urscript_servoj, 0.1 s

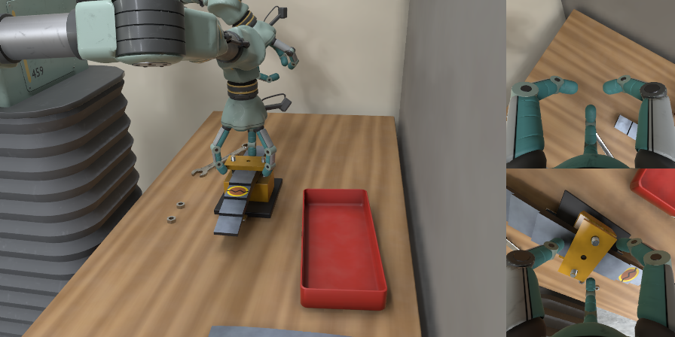R joints 94 1 -109 87 -108 82 -31, 468 75 932, 0 3 -100, 2 -100 -3, 88, tips 0 -52 147, 44 26 147, -45 26 147. L joints 93 75 -96 128 -158 95 -1, 497 419 1039, 57 25 -78, 75 -55 37, 41, tips 0 28 133, 25 -14 133, -25 -14 133. Torso joints 413. Base. Camera 698 -824 1368, -21 87 -44, 98 21 -4
servoj([1.6473, 0.0193, -1.9010, 1.5117, -1.8806, 1.4360, -0.5445]) # right
rq_move(98) # right
set_thumb([0.000, -0.052, 0.147]) # right
set_index([0.044, 0.026, 0.147]) # right
set_middle([-0.045, 0.026, 0.147]) # right
servoj([1.6246, 1.3037, -1.6756, 2.2274, -2.7598, 1.6545, -0.0145]) # left
rq_move(181) # left
set_thumb([0.000, 0.028, 0.133]) # left
set_index([0.025, -0.014, 0.133]) # left
set_middle([-0.025, -0.014, 0.133]) # left
set_torso([0.413])
set_base([0.000, 0.000, 0.0000])

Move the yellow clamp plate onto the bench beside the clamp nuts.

servoj([1.6481, 0.0183, -1.9016, 1.5115, -1.8804, 1.4373, -0.5444]) # right
rq_move(108) # right
set_thumb([0.000, -0.047, 0.147]) # right
set_index([0.040, 0.024, 0.147]) # right
set_middle([-0.041, 0.024, 0.147]) # right
rq_move(182) # left
set_thumb([0.000, 0.028, 0.132]) # left
set_base([0.000, 0.000, 0.0002])
